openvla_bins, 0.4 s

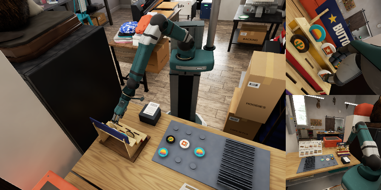R -145 148 1030, -22 73 64, -49 49 -72, 37, tips 15 21 125, 24 73 126, 6 73 126. Base. Camera 1845, -13 -72 -68

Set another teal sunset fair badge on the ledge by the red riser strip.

198 140 103 131 129 101 121 128 128 128 128 128 128 128 128 128 128 128 128
